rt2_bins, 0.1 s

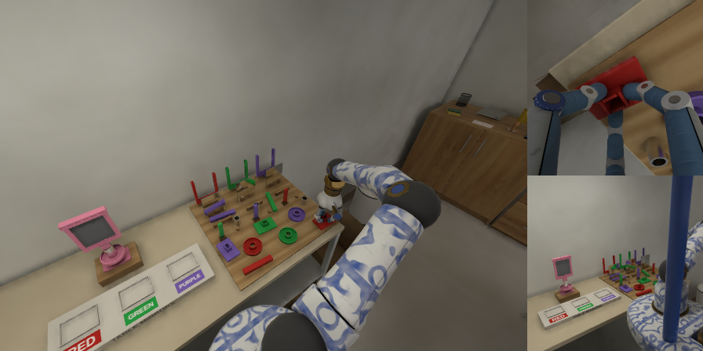R 341 -445 895, 0 0 -100, 90 44 0, 21, tips 0 -19 146, 16 9 145, -16 9 145. Base. Camera 9 101 1617, 62 -45 -65, -59 -81 0

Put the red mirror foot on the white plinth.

0 128 128 128 128 128 128 244 128 128 128 128 128 128 128 128 128 128 128 128
